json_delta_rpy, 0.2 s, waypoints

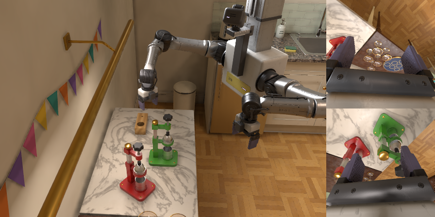R 586 -119 1140, 0 0 -100, -98 -18 0, 73. L 375 410 1227, 0 0 -100, 0 100 0, 94. Base. Camera 1107 1126 2057, -36 -74 -57, -90 44 0

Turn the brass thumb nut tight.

{"right": {"position": {"x": 6.0, "y": -33.3, "z": 8.1}, "rotation": {"roll": 0.2, "pitch": -0.1, "yaw": -0.1}, "grip": 1.00}, "left": {"position": {"x": 0.0, "y": 0.1, "z": -0.2}, "rotation": {"roll": 0.1, "pitch": 0.0, "yaw": 0.0}}, "base": {"forward": -0.1, "left": -0.1, "turn_left": 0.0}}
